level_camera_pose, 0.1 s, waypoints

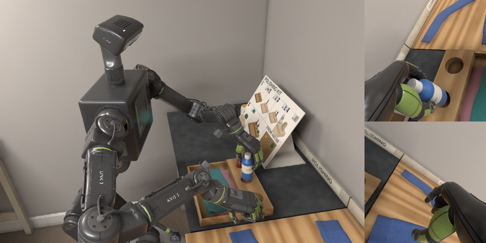R 157 736 646, 26 97 -2, 97 -26 -3, 41, tips 15 8 124, 15 85 125, 7 44 74, -10 40 66, -21 39 59. L 209 764 936, 0 100 -1, -84 1 54, 36, tips 15 -20 124, 21 -72 125, 4 -70 125, -13 -65 122, -28 -67 109. Base. Camera 880, -3 51 86, 100 7 0
R539684412526597498597474497041t500500500i500500500m500500500r500500500l500500500 L552691484500600499416501554036t500500500i500500500m500500500r500500500l500500500 B500500500

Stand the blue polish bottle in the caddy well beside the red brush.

R539684412526597499597474497040t499500500m500500499 L552692484500600499416501554021t502481496i500514497m500504498
